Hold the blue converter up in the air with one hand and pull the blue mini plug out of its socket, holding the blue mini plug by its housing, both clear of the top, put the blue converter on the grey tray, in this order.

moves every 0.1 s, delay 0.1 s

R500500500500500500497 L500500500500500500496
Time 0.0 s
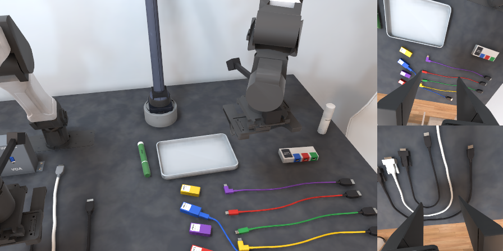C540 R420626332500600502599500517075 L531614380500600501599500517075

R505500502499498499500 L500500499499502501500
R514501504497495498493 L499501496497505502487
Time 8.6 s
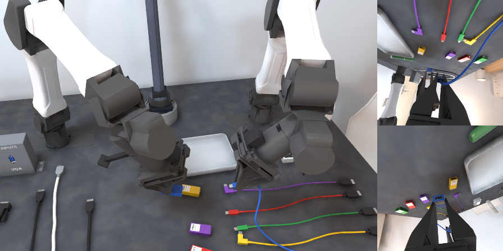C540 R489633360561579506514482597021 L521627351428570499504502400010

R502497509498501500500 L498503500499501498500
R505496520 L494509500499503497500
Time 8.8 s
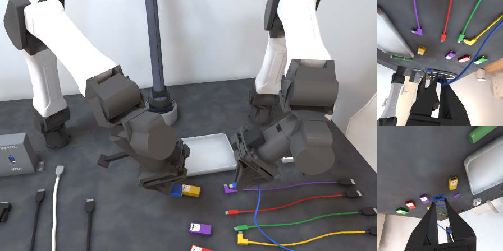C540 R489633360561579506514482597021 L521627351429570499503502400010

R510495539496501500500 L486518501499506497500
R514496552495501499500 L480525502500508497500
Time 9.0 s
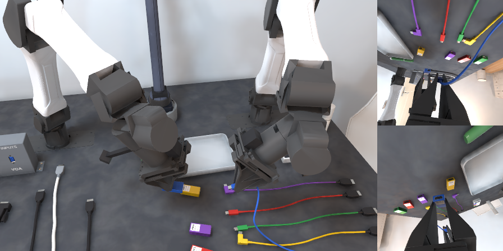C540 R490633364561579505514483598021 L520628351430571499502500400010

R515499560494502499500 L477531503500509497500
R514504561494502498500 L476532503500509497500
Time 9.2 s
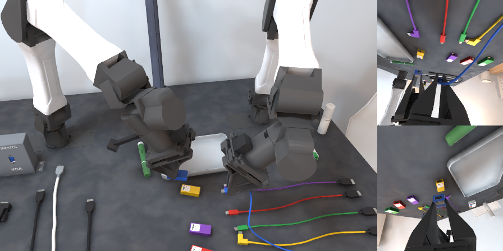C540 R493632373561579502515486598021 L516632351431572503497500400010

R514512560494502498500 L478534503499509497500
R513520557495502498500 L480535502499509497500
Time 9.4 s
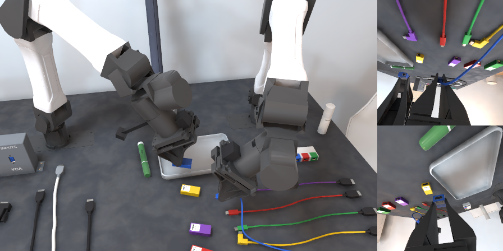C540 R495633384561579498516490598021 L512638352432573506491500400010

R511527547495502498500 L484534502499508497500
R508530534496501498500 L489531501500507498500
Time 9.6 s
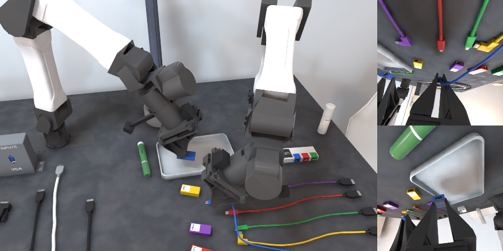C540 R497637393562579495517492598021 L509643352434574509486499401010

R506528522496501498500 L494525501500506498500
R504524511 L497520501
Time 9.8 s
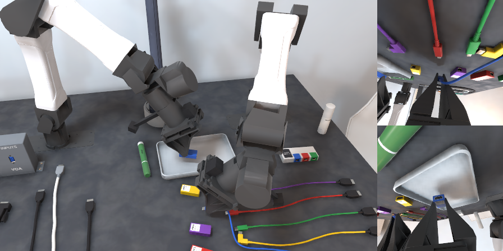C540 R499642399563578493518495598021 L507648352435575511482499402010

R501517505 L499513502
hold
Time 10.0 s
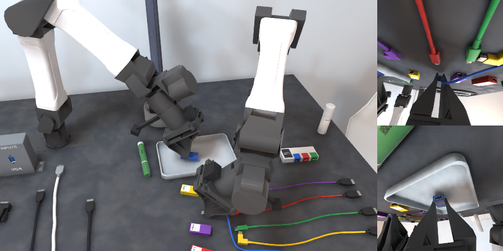C540 R499646401563577491518496598021 L507651352436575512481499402010

L500504501500501499500
hold
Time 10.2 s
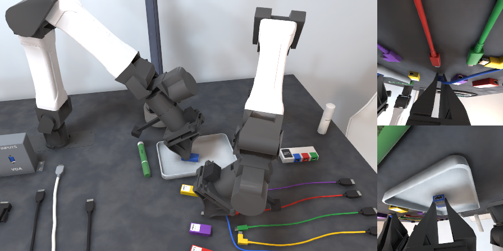C540 R500646401564576491518496598021 L507651352436576512481500402010

R498505501500500501515 L500504501500501499514
hold
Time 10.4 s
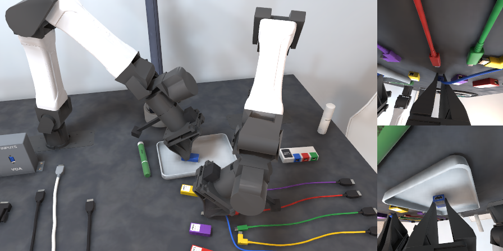C540 R500646401564576491518496598021 L507651352436576512480499402010

hold
hold
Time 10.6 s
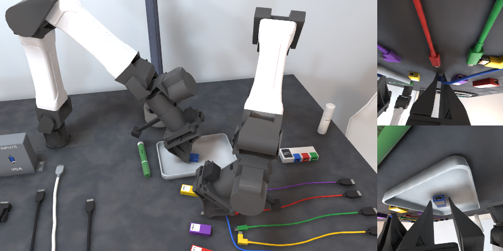C540 R500646401564576491518496598036 L507651352436576512480499402010

hold
hold
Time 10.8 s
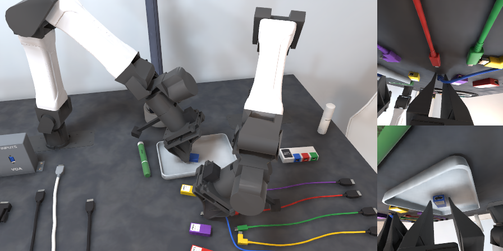C540 R500646401564576491518496598036 L507651352436576512480499402024

R498503501 L500502501
R496495501 L502494502
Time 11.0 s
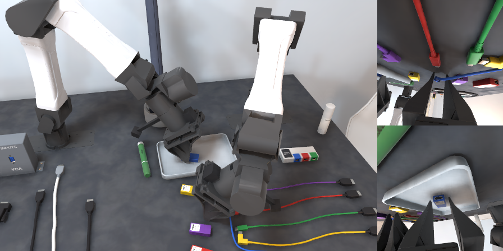C540 R500646401564576491518496598036 L507651352436576512480499402024

R492485500 L505483503
R485469497 L510468507
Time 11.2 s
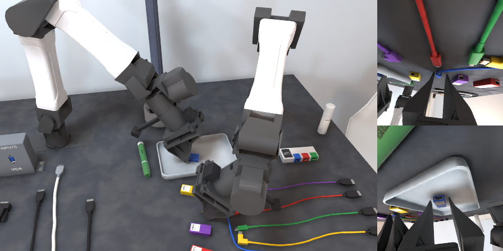C540 R499646400563577491518496598036 L507651353436576513480500402024

R480456494 L518456510
R473451490 L527451514
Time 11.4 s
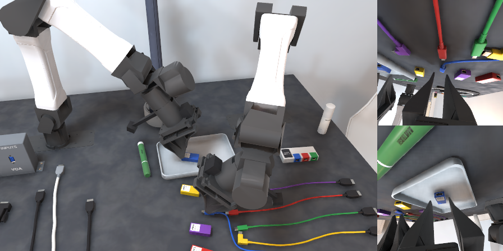C540 R496641400562578492518496598036 L509645354436576514479501402024

R468455487 L532454517
R468465488 L530463517
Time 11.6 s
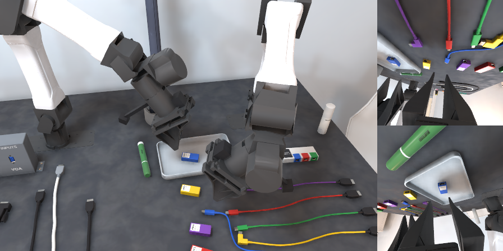C540 R491632398563577491518496598036 L513637357436576513480500402024

R473475491 L524473515
R482485495 L515483510
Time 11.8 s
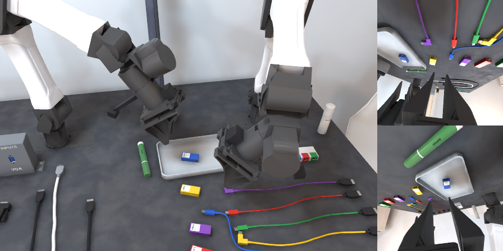C540 R486627396563577491518496598036 L519631360436576513480500402024

L508491505
hold
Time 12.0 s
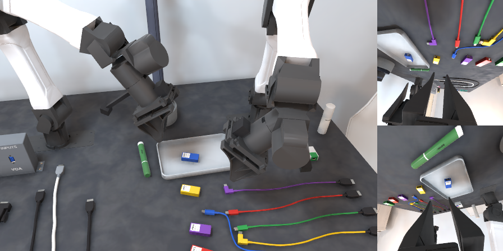C540 R483625395563577491518496598036 L521629362436576514480501402024

L502497499
hold
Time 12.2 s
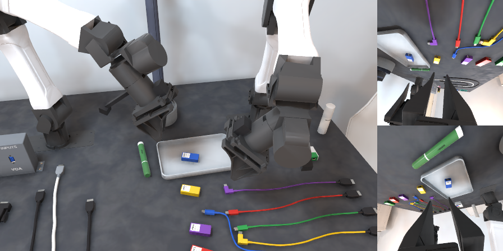C540 R483625395563577491519496598036 L521629362436576514480501402024

hold
hold
